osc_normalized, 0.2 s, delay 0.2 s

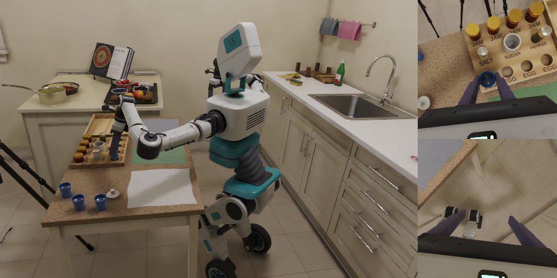R 362 -250 140, 0 0 -100, 0 -100 0, 128. L 402 500 74, 23 20 -95, 65 -76 0, 45. Base. Camera -699 1171 744, 56 -71 -44, -77 -63 4

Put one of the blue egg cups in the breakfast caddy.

[0.000, 0.000, 0.000, 0.000, 0.000, 0.000, -1.00, 0.004, -0.001, -0.040, 0.000, 0.000, 0.000, 0.34, 0.000, 0.000, 0.000]
